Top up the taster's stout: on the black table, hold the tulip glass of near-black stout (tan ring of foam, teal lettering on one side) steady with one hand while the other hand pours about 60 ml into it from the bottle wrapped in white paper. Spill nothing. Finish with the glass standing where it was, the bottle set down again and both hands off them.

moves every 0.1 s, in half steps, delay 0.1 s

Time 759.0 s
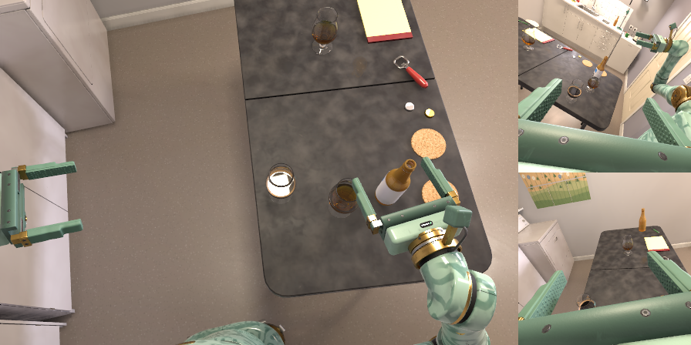C568 R548655312474524593596495528110e582706237 L421650301592526529535477409110e338691251

hold
R500504500 L500504500
R500518500e500518500 L500518500e487506493
R500534500e500534500 L500536500e480518491
R500546502e498546500 L498548501e482530491
R498552501e495552497 L500552502e483536492
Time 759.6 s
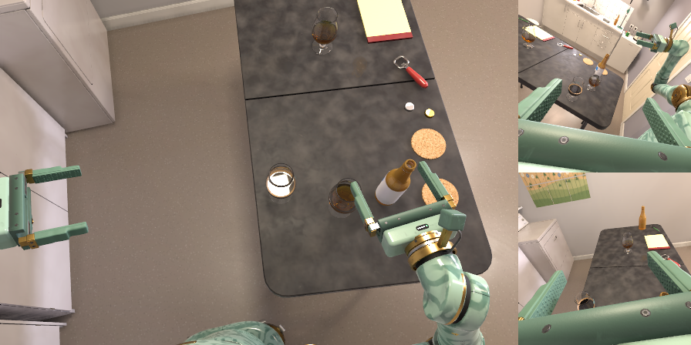C568 R548662312474525593596495528110e581713236 L421658301592526529535477409110e334695249

R498548500e496548499 L500546500e486536497
R500544498e497544503 L499542498e490536500
R500542498e497542503 L500540498e490534500
R500532498e501534504 L500532498e491528504
R500518498e506520508 L500518498e491518504
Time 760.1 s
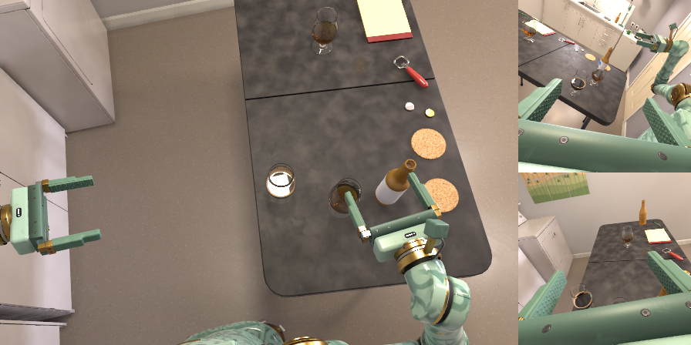C568 R548675312474524594596495528110e580726237 L421670301592526529535477409110e331705249

R500504498 L501504496
hold
hold
hold
hold
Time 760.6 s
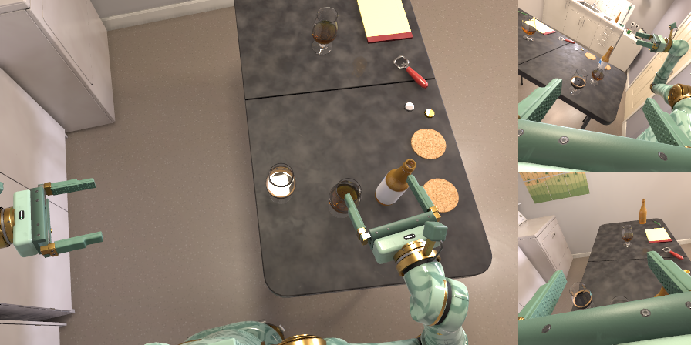C568 R548675312474524593596495528110e581726238 L421670301592526529535477409110e330705249

R508506502498498500500 L511506507501500502500
R520514503494494499500 L528512513501500504500
R538528505492490498500 L548526522502498509500
R552542507491490496500 L565540530503498511500
R556550506491490496500 L572552534503498513500
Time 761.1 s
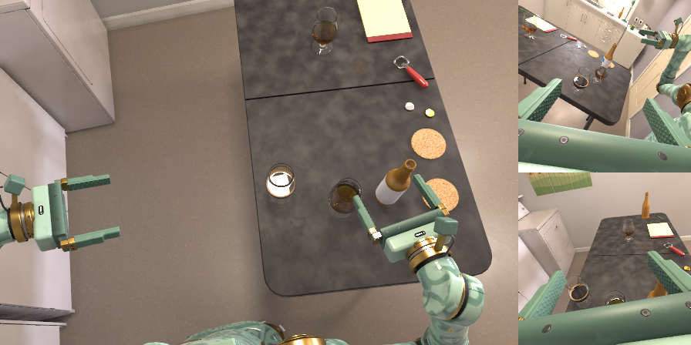C568 R555681313469530590594495534110e580729234 L431676305590531530536481409110e335705256

R557552502490490498500 L572560534501498513500
R557554502490490498500 L569562531502498511500
R555556501490492498500 L567566531503498511500
R553558501491492496500 L567570531503498511500
R553560501491492496500 L565572530502498511500
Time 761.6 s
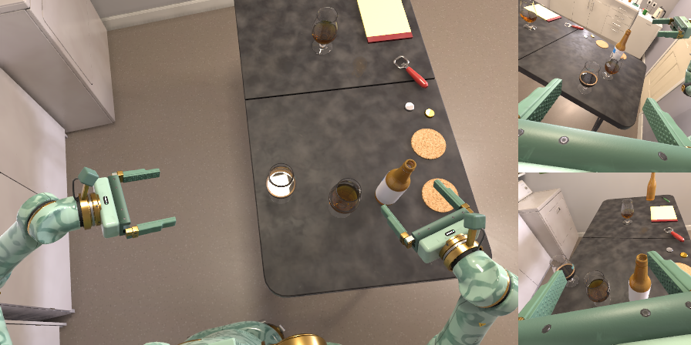C568 R571697314462539584590495543110e578732227 L450694314586540531539487409110e347707267

R551562502490492498500 L565572530502498511500
R549564504490492498500 L563572530503498511500
R546564507491492496500 L563572530504498509500
R543566509491492496500 L563574530502496511500
R539568510491492496500 L563572530502496511500
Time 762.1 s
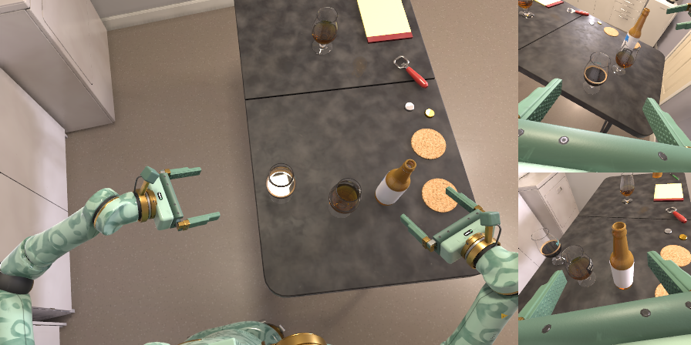C568 R584715315456547576586497551110e578730223 L468714323581548533542493409110e362712274

R534570514491492496500 L563572530503498511500
R526570521490492498500 L562572532503498511500
R517570525488490497500e507492522 L562570532503498511500
R504560528491492496500 L557562528502498509500
R493548529495496497500 L550550524501498506500
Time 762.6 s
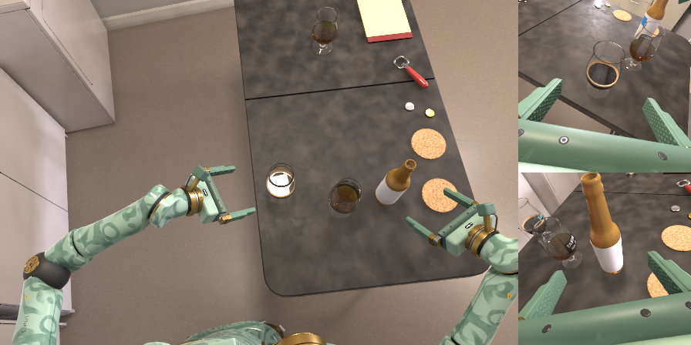C568 R589735321450555567581500559110e580728227 L485732331576555535543499410110e380716279

R490530524 L535534517
R492516515 L520520509
R495506505 L509508504
hold
hold
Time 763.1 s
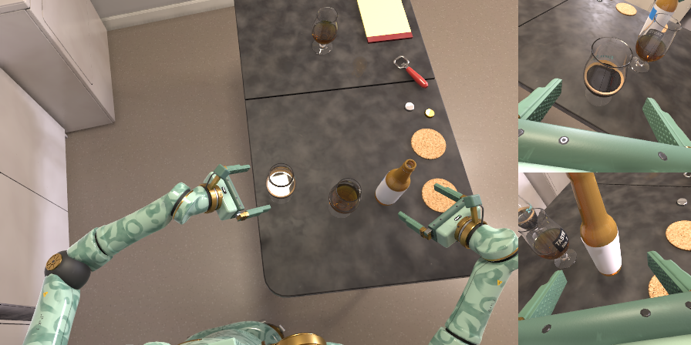C568 R588739325450556567580500560110e580729229 L491738334575556536543500410110e387718279

hold
hold
R494510509 L511510505
R485522521 L524520512
R477532534 L538532520
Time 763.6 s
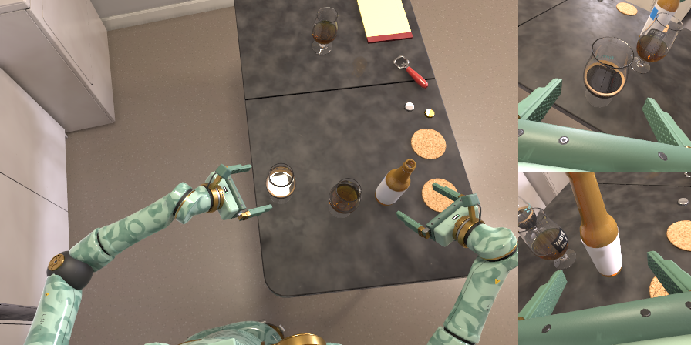C568 R586742328450556567580500560110e579730231 L494740335575556536543500410110e390718279

R472540540498500500500 L546538524
R472538540 L548538524
R472534538 L544534521
R476528531e486520523 L537528517
R482520524500502500492 L530522513
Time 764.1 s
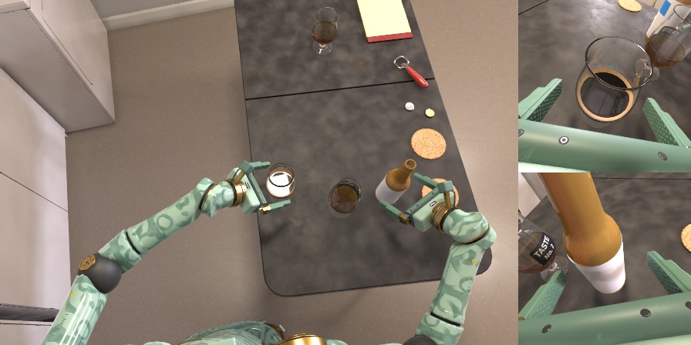C568 R578752338450556566580500560110e577734238 L506750341575556536543500410110e406720278

R488512516 L518514509
R492508508500500500460 L511506505502500500467
R495504505502500500460
R498502501502500500460 L500500500
R498500500500500500460
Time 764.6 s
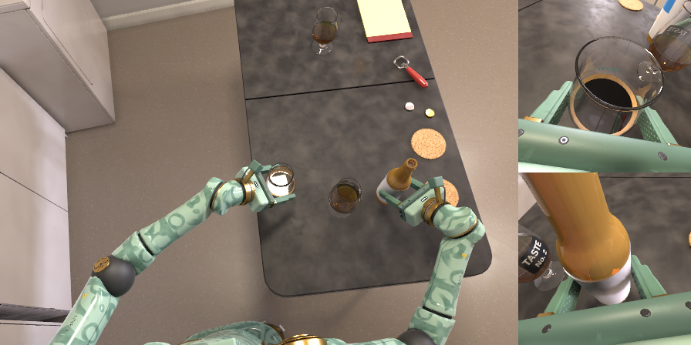C568 R576754341450556567580500560059e576735240 L509752343575556536543500410081e411719277

R498500500500500500490
R498500500500500500490
R500498500500500500490
R500492500
R498482500
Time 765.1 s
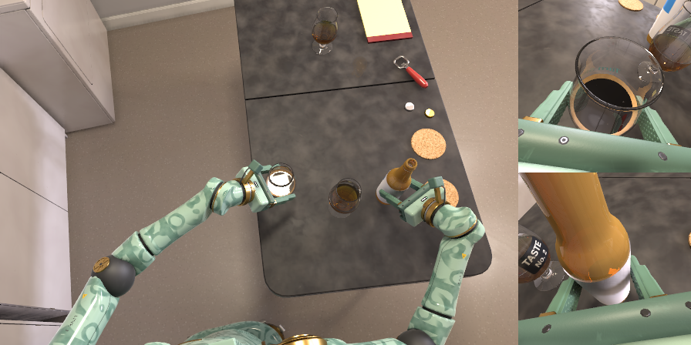C568 R576754341450556566580500560059e576735240 L509752343575556536543500410081e411719277

R498464500
R498454500
R498456500
R498468500
hold
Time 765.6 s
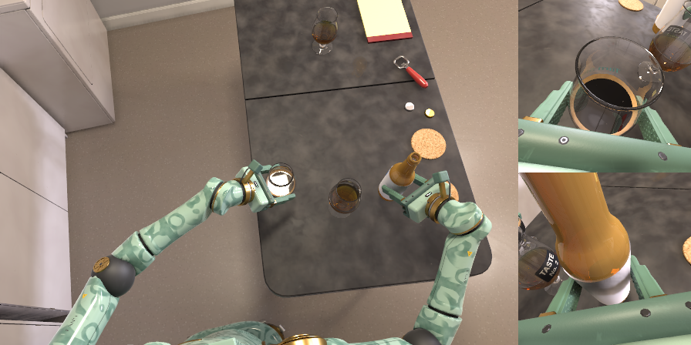C568 R576744341451556566580500560059e578731240 L509752343575555536543500410081e411719277

R500494498
hold
hold
hold
hold
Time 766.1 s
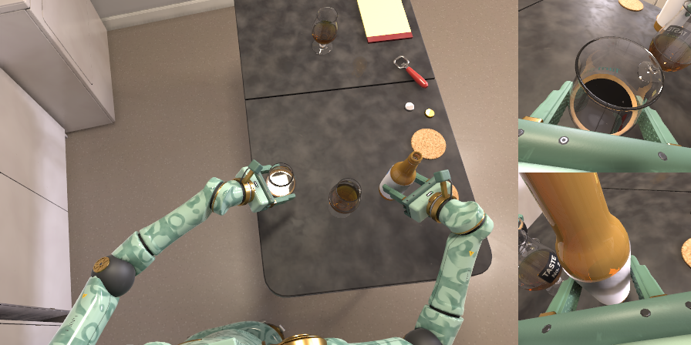C568 R576744341450556566580500560059e578731240 L509752343575555536543500410081e411719277

R498496500
hold
hold
hold
R494482501500494498500
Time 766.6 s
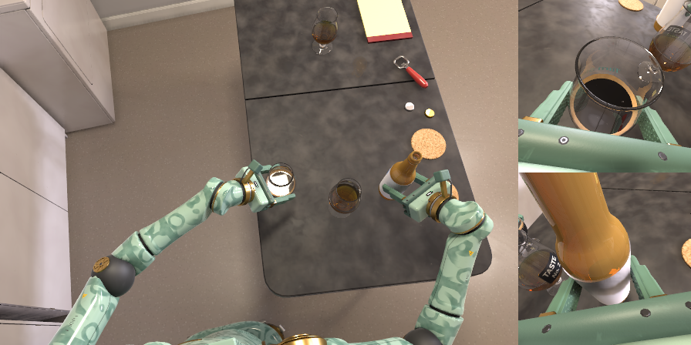C568 R576744341450556566580500560059e578731240 L509752343575556536543500410081e411719277

R486466505500488498500
R474446512503480495500
R462434520506472491500
R453434525507468487500
R447444530510468484500e511450548
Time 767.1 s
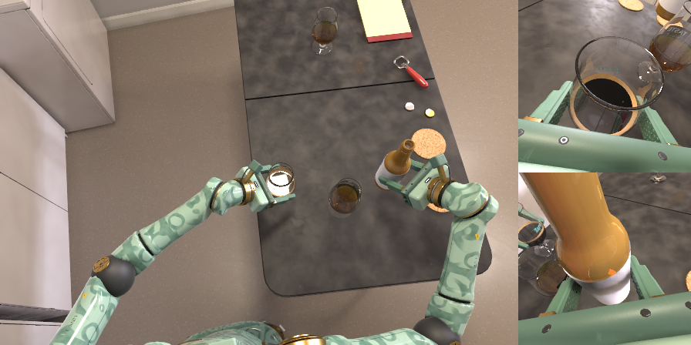C568 R568730346441558557565493575059e583720248 L509752343575555536543500410081e411719277

R444454534513470482500e503460546
R442464535514472483500e502460542
R443476538517474481500
R443486538519476482500
R443496538521478482500
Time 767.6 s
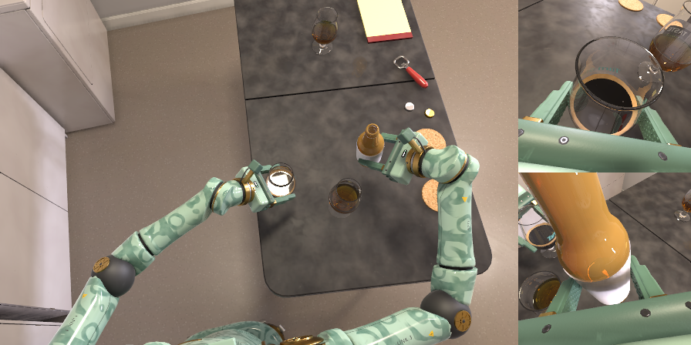C568 R552723356438562548540472587059e583709260 L509752343575555536543500410081e411720277

R445504540523480483500e480512540
R444510542525480481500
R442516542527480482500
R444522542527482484500
R447528541529484484500
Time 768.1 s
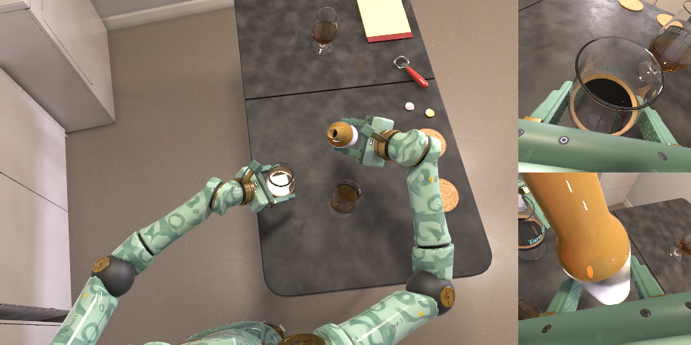C568 R536726367439561550516447583059e577714270 L509752343575555536543500410081e411719277

R449532539529484482500
R452536538531486483500
R456540537530488485500
R459542533532490485500
R466536529533492483500
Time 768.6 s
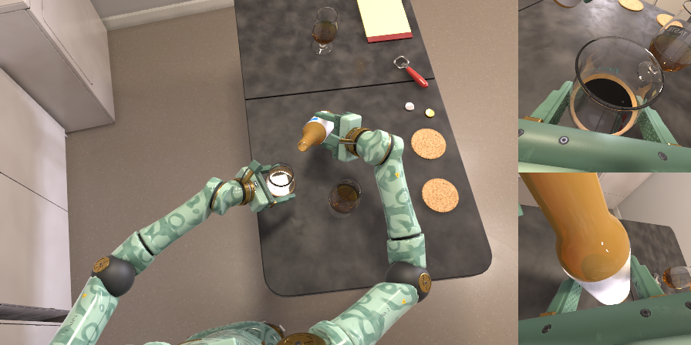C568 R523737377441554559496424565059e569723275 L509752343575555536543500410081e411719277

R476526523533494483500
R487502518534498486500e486532490
R496480509534500486500e493524486
R499470506530500487500
R499470504528498488500
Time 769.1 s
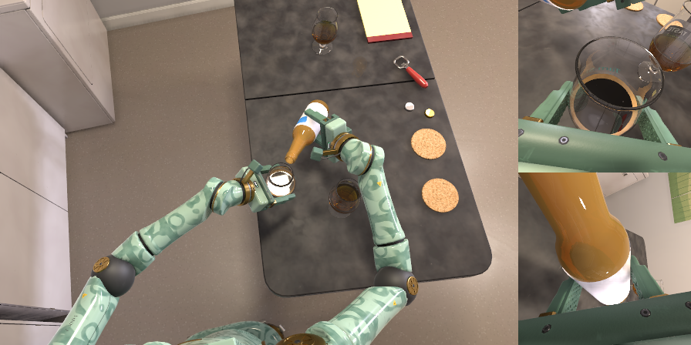C568 R520736382446542573483409539059e566730272 L509752343575555536543500410081e411719277

R500478502520498493500
R500486500511500497500
R500490500
hold
hold
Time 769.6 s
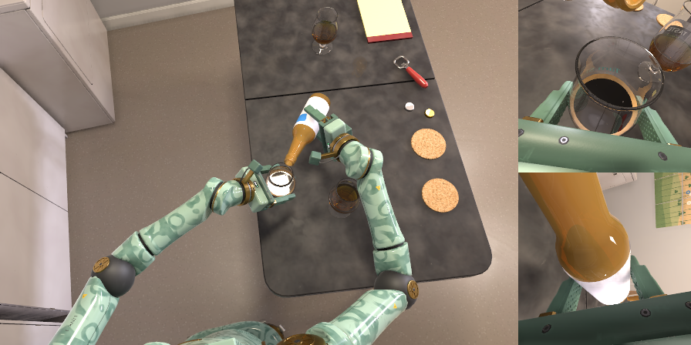C568 R520733382447536577479407530059e567731271 L509752343575555536543500410081e411719277

hold
R494488499509500496500
R488478499516500492500
R486474499516500492500
R486476497516500494500
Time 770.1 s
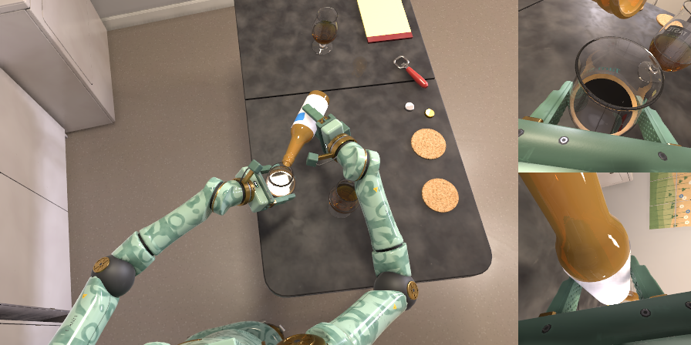C568 R519729382449531580475405521059e567731271 L509752343575555536543500410081e411719277

R491480496515500496500
R493482496514500495500
R494482499512500495500
R498484500509500496500
R500486498507500498500
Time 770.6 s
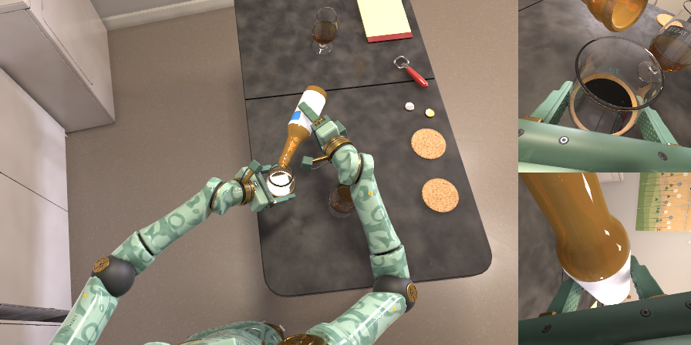C568 R517725382450524583471405510059e566732270 L509752343575555536543500410081e411719277

R499490498
hold
hold
hold
hold
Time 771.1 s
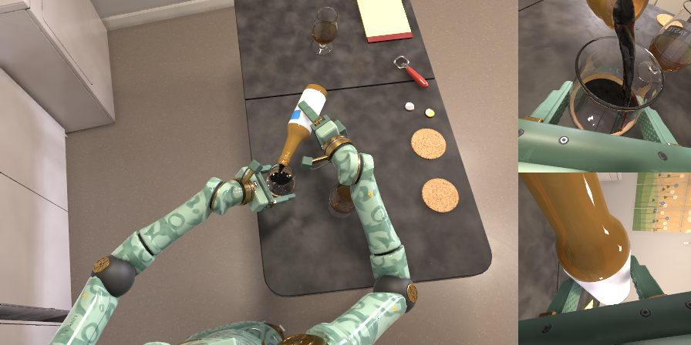C568 R517724382450523584470405508059e566732270 L509752343575555536543500410081e411719277

hold
hold
hold
hold
hold
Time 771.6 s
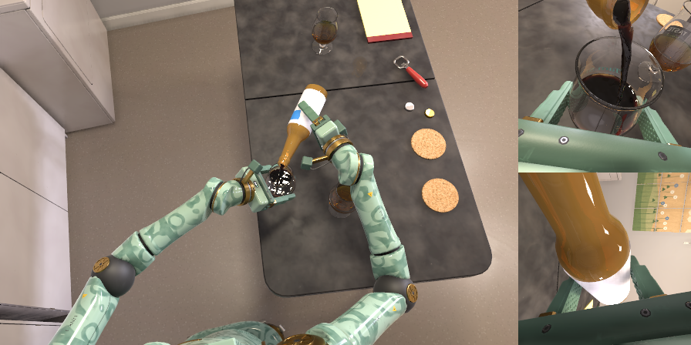C568 R517724382450523584470405508059e566732270 L509752343575555536543500410081e411719277

hold
hold
hold
hold
R500492498504500499500
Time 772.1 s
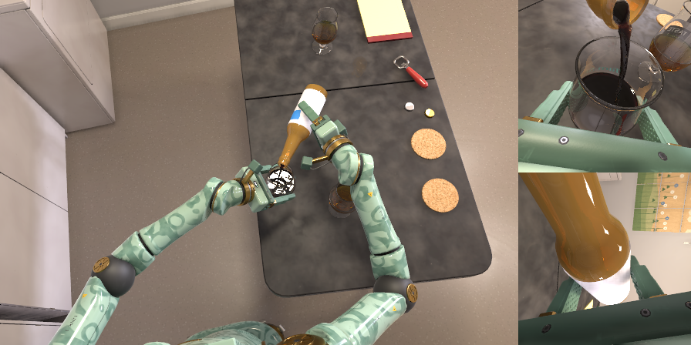C568 R517724382450523584470405508059e566732270 L509752343575555536543500410081e411719277

R500490498507500498500
R499492498
hold
hold
R500498500
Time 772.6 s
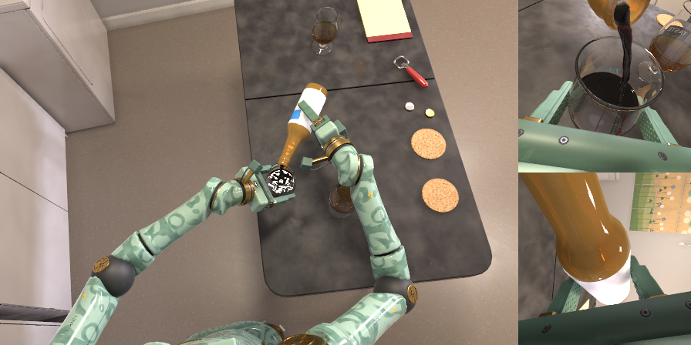C568 R517723382451521584469405506059e567733269 L509752343575555536543500410081e411719277

hold
hold
hold
hold
hold
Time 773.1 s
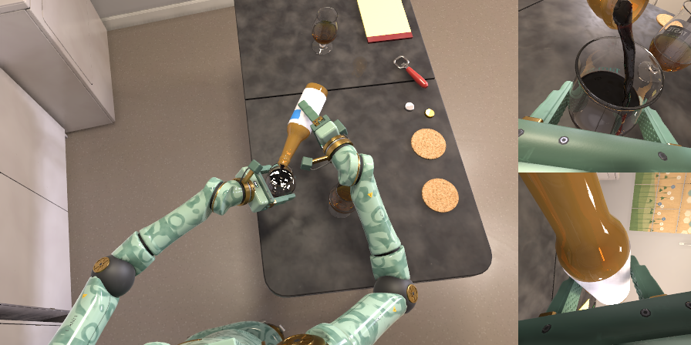C568 R517723382451521584469405506059e567733269 L509752343575555536543500410081e411719277

hold
R500516500488500505500
R500534500475500510500
R500538498470500513500
R501538496470500515500
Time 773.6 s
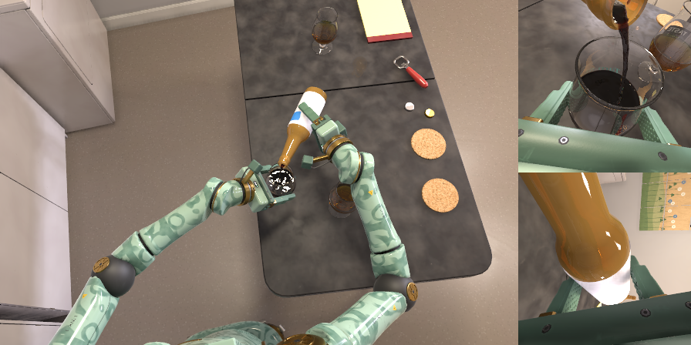C568 R517729382449531580475405520059e567731271 L509752343575555536543500410081e411719277

R499536494470500515500
R498534493468500513500e495498513
R498530493468500513500e492496515
R498526493470500515500
R503510486470502515500
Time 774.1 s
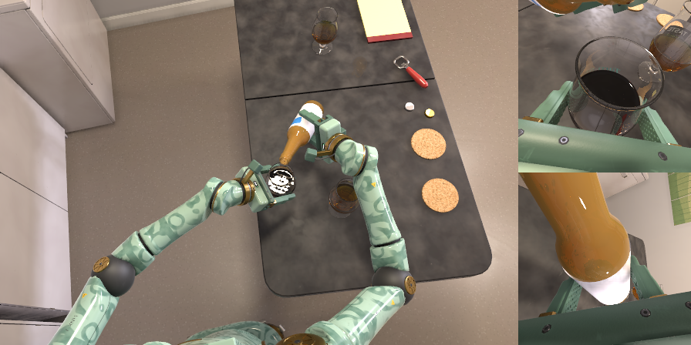C568 R517739380443546568487413548059e565730274 L509752343575555536543500410081e411719277

R511494482470504515500 L500500500
R522472477470506513500
R532458471470506513500
R539456466471508516500
R542456465473512516500
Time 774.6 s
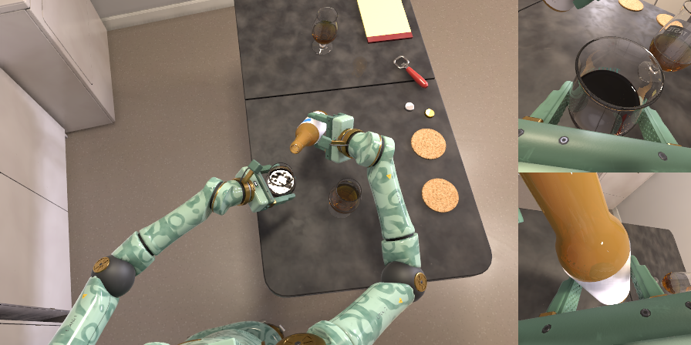C568 R524733374440557556502431572059e571721274 L509752343575555536543500410081e411719277

R543460465473514516500
R548464464473514516500
R553468461475514517500
R555472462475516517500
R555478462477518517500e524480469
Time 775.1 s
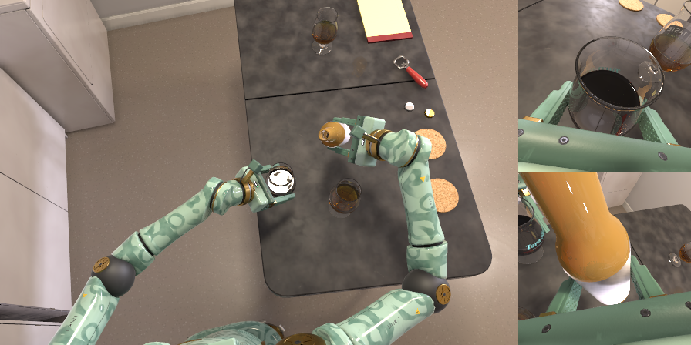C568 R538724364438561549522453586059e579712268 L509752343575555536543500410081e411719277

R555482460477520517500
R555490460479520518500
R557494462482520516500
R557504462482522516500
R557512462483524519500
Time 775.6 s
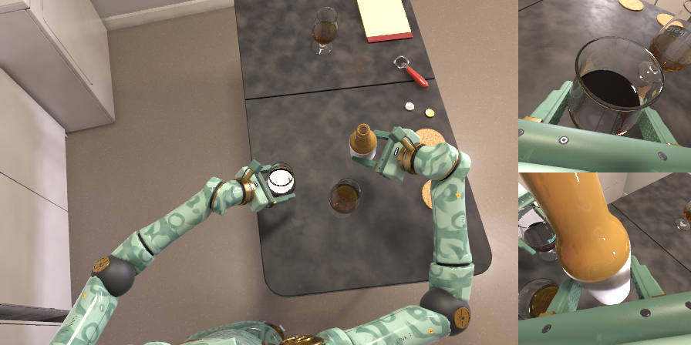C568 R554723353438561550546477586059e584710257 L509752343575556536543500410081e411719277

R559522463485526519500
R558530465488528516500
R555542468490528514500
R552552472490530514500
R549566475493532513500
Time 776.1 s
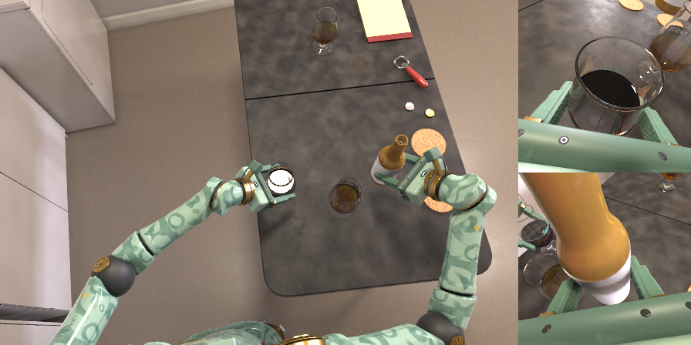C568 R570733344443557559569496572059e582722246 L509752343575556536543500410081e411719277

R545576478496532509500
R528574486499522504500
R512566495
R502550499
R500532498
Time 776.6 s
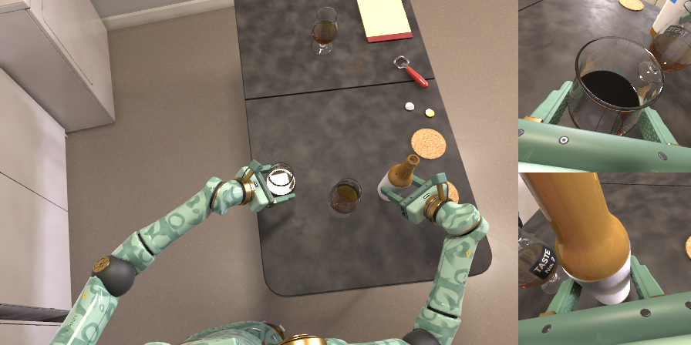C568 R576751341450556566580500560059e577733239 L509752343575556536543500410081e411719277

R500518498
R500510498
hold
hold
hold
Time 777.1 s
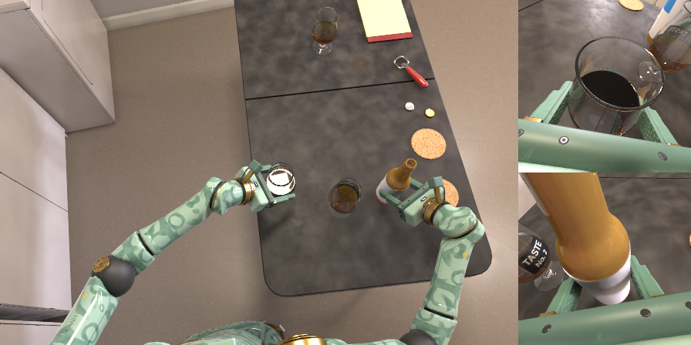C568 R576754341450556566580500560059e576734239 L509752343575556536543500410081e411719277

hold
hold
hold
hold
hold
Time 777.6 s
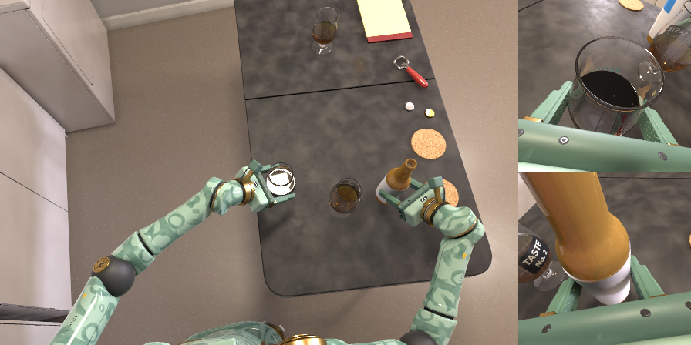C568 R576754341450556566580500560059e576734239 L509752343575556536543500410081e411719277

R498500500498500500540 L500498500500500500529
R500500500498500500540
R500498498500500500540 L499496498
R501496496502500500518
R502494492 L493494496
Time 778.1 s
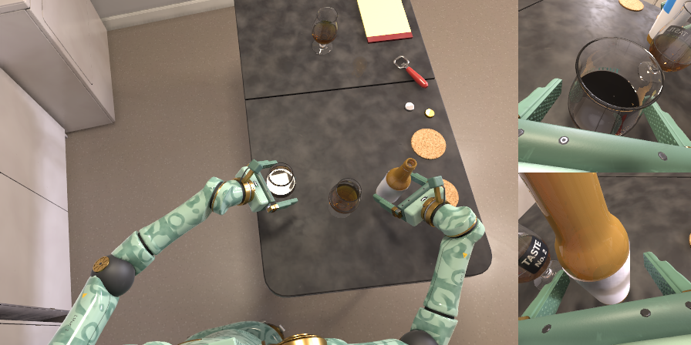C568 R576754341450556566580500560110e577734239 L509752343575556536543500410110e411719277

R507492489 L487490495
R513482481 L476482488
R520468470 L465470481
R527456457 L454456476
R533448450 L445446472
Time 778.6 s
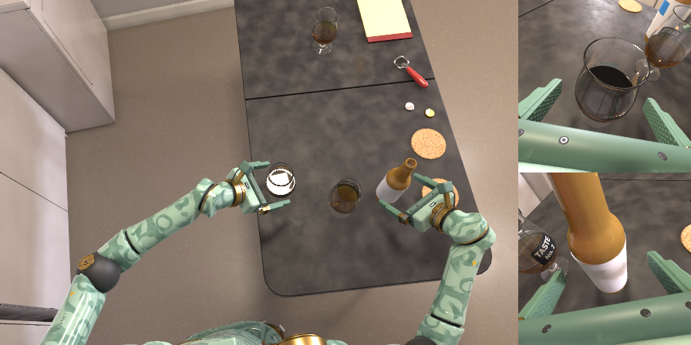C568 R581747334451556567580500560110e579731234 L501745339575556536544500410110e399719279

R535440449 L443440472
R535436451e513474479 L445438472
R529440458e512478486 L452438476
R523446464 L460446480
R516462475 L473460485
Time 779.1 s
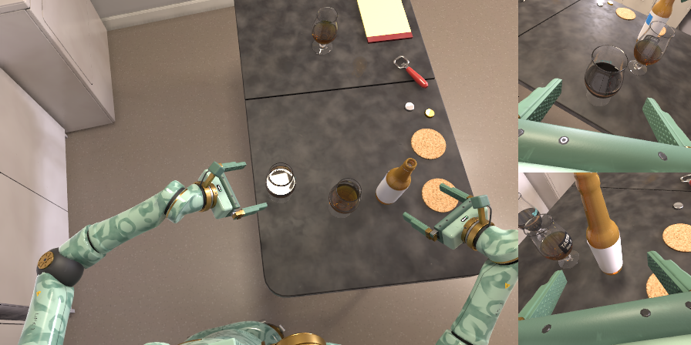C568 R590732321451556567580500559110e582725228 L487729332575556536544501410110e382713280

R510476486 L484474490
R505488495 L493488496
hold
hold
hold
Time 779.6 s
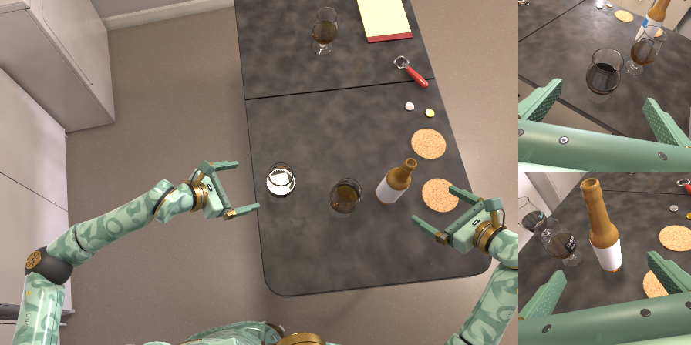C568 R592728320451556567580500560110e583723227 L485726331575556536543500410110e379711280

hold
hold
hold
hold
hold
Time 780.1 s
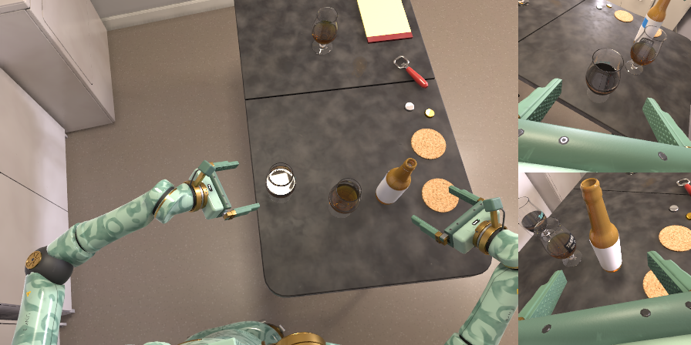C568 R592728320451556567580500560110e583723227 L485726331575556536543500410110e379711280

hold
hold
hold
hold
hold
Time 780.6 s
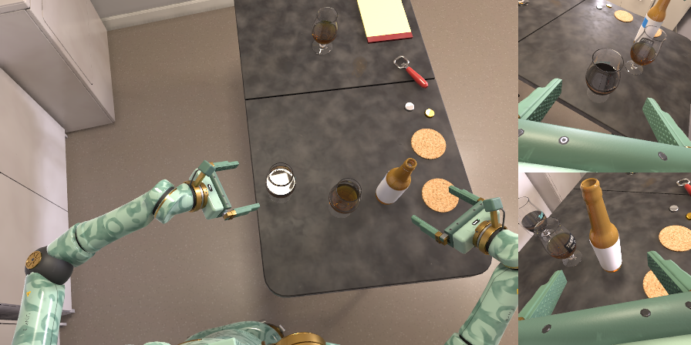C568 R592728320451556567580500560110e583723227 L485726331575556536543500410110e379711280

hold
hold
hold
hold
hold
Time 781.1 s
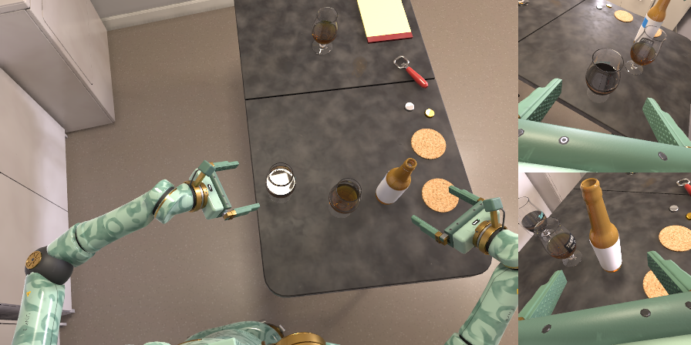C568 R592728320451556567580500560110e583723227 L485726331575556536543500410110e379711280

done
